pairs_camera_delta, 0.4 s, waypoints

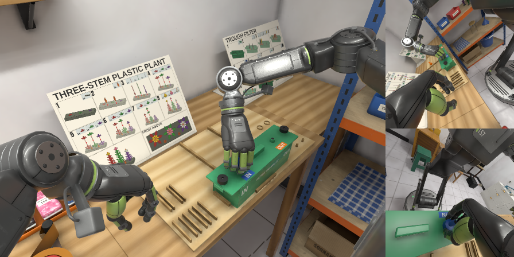R 128 94 712, 1 80 60, 18 59 -79, 20, tips 14 29 124, 21 64 125, 4 64 126, -13 58 121, -27 60 109. L -102 162 473, 1 80 59, -73 41 -54, 20, tips 15 -30 124, 24 -64 126, 6 -65 126, -10 -40 66, -21 -39 60. Base. Camera 614, 0 -80 -60

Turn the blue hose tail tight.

R: position x=+1 y=+1 z=-1 rotation rx=+0.3 ry=+41.0 rz=+31.3 grip=-15 thumb thumb_x=+3 thumb_y=+16 thumb_z=-4 index index_x=-1 index_y=-10 index_z=-3 middle middle_x=+0 middle_y=-5 middle_z=-2 ring ring_x=+0 ring_y=+1 ring_z=+0 little little_x=+0 little_y=+1 little_z=+0 | L: position x=+0 y=+0 z=+1 rotation rx=-0.1 ry=+0.0 rz=+0.0 grip=-1 thumb thumb_x=+0 thumb_y=+0 thumb_z=+0 index index_x=+0 index_y=+1 index_z=+0 middle middle_x=+0 middle_y=+0 middle_z=+0 ring ring_x=+0 ring_y=+0 ring_z=+0 little little_x=+0 little_y=+0 little_z=+0 | base forward=+0 left=+0 turn_left=+0.0
